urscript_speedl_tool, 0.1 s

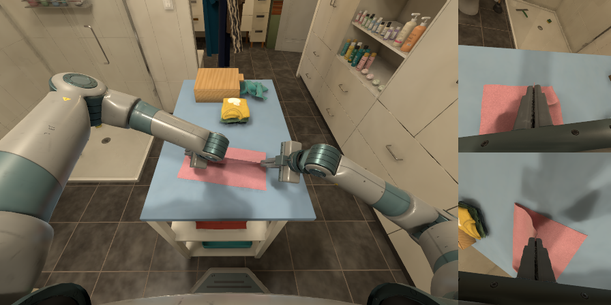R 139 559 409, -39 76 52, -12 52 -85, 2. L -172 567 474, -51 70 51, 12 -52 84, 3. Base. Head 0 50. Camera 638, 0 77 64, 100 0 0

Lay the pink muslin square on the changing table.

speedl(in_tool([-0.001, 0.091, 0.013, 0.17, 0.04, -0.16]), a=5) # right
rq_move(248) # right
speedl(in_tool([-0.004, -0.074, 0.001, -0.16, -0.04, -0.21]), a=5) # left
rq_move(255) # left
set_base([0.000, 0.000, 0.00])
set_head([0.00, 0.00])
